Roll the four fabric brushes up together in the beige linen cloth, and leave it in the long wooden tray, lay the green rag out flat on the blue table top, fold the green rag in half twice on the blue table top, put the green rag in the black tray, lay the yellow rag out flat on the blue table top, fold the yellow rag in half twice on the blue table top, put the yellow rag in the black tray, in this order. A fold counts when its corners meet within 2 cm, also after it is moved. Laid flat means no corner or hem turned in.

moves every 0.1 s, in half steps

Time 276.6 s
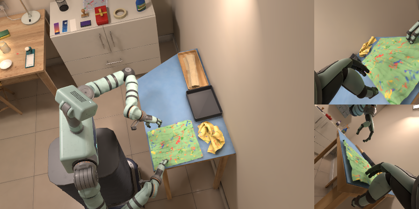C559 R475905386522587544539451578068t512499604i518579606m503579605e400891306 L464880441508600501400508495043t513488604i518433605m503433605e426845514

hold
hold
R497498501
R497502501
R497504501
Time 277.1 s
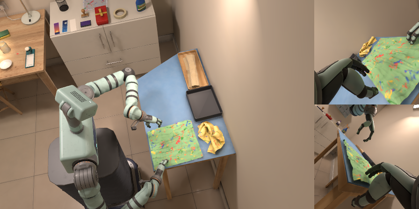C559 R475906386522587544539451578068t512499604i518579606m503579605e400891306 L464880442508600501400508495043t513488604i518433605m503433605e426845514

R498504499
R497500497
R494498492
R493498489
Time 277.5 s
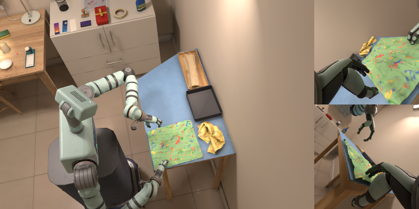C559 R475906386522587544539451578068t512499604i518580605m503580605e399891306 L464880442508600501400508495043t513488604i518433605m503433605e426845514

R492498487
R490498486
R490498486
R490498484m501500500
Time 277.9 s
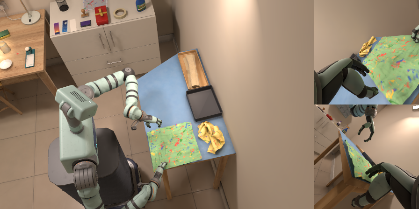C559 R473907382522587544539451578069t512499604i518581605m503580605e396889304 L464880442508600501400508495043t513488604i518433605m503433605e426845514

R490498484
R492498485
R492498485
R492498487i499498500
